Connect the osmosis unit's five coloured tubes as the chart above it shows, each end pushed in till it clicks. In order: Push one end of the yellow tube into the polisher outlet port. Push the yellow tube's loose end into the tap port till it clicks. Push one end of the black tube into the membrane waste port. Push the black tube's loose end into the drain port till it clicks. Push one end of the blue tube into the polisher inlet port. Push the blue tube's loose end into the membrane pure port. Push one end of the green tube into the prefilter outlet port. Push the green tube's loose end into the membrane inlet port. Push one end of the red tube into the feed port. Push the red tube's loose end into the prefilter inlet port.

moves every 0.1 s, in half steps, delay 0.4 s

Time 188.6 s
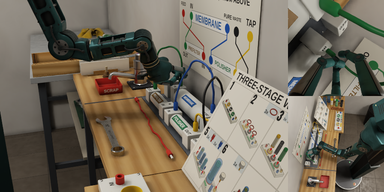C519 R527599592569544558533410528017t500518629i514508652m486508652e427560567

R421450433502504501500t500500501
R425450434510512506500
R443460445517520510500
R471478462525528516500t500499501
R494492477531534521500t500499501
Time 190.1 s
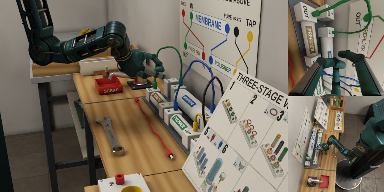C519 R508589568578552534562434457017t500518628i514508652m486508652e413563563

R487526504525530537500t500499501
R486526508525528537500t500499502
R482526509523528539500t500499502
R479526512522526542500t500500501
R475524515522526542500t500501497
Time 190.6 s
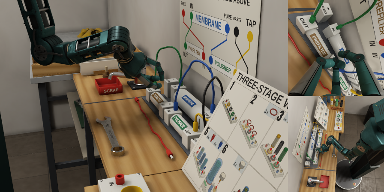C519 R505596568568568527560469427017t500518629i514508652m486508652e415563562

R476522517522524542500
R474520520523524544500
R471520523521522544500
R470518527521522544500
R469514531521520546500
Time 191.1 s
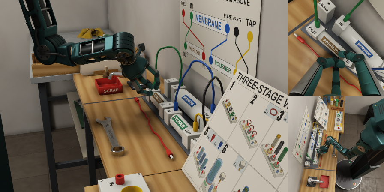C519 R499603571547584529545506411017t500518629i514508652m486508652e418562562

R472512535523518545500t500500501
R478510539522518542500
R483510542520516536500t500499502
R489512541516512529500t500499502
R495520535512508520500t500499502
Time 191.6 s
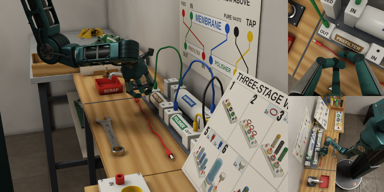C519 R490608579517590540518537409017t500518628i514508652m486508652e421561561

R499522527507506510500
R500516516t500501498
R500508508502502501500
hold
R499500498500500500500
